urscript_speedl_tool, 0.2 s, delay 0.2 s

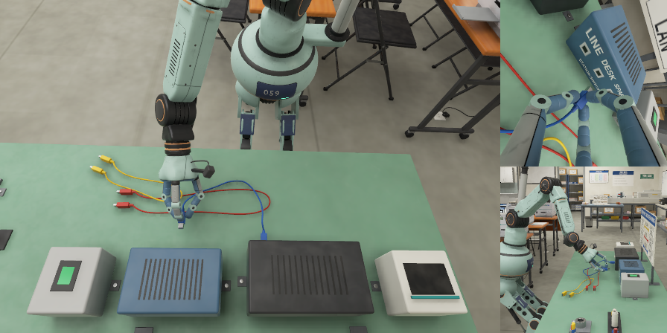R -132 643 254, 5 66 -75, -88 -33 -35, 15, tips 0 -16 146, 12 7 145, -15 9 146. Base. Camera 713, 5 85 53, 100 -6 0

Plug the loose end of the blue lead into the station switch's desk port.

speedl(in_tool([0.000, 0.000, 0.000, 0.00, 0.00, 0.00]), a=5)
rq_move(234)
set_thumb([0.000, 0.000, 0.000])
set_index([0.000, 0.000, 0.000])
set_middle([0.000, 0.000, 0.000])
set_base([0.000, 0.000, 0.00])
